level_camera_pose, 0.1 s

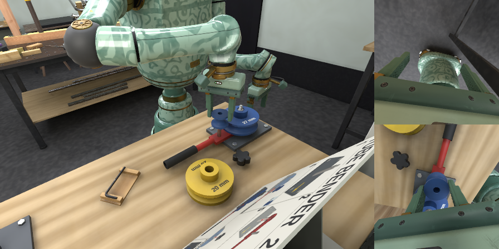R 74 329 510, 0 100 0, -90 0 44, 49. L 271 498 791, 0 100 0, -68 0 -73, 110. Base. Camera 1252, -3 58 82, 100 6 0
R518582377500600500410500544049 L568625448500600500432500427110 B500500500

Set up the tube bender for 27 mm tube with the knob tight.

R518584378500600500410500544039
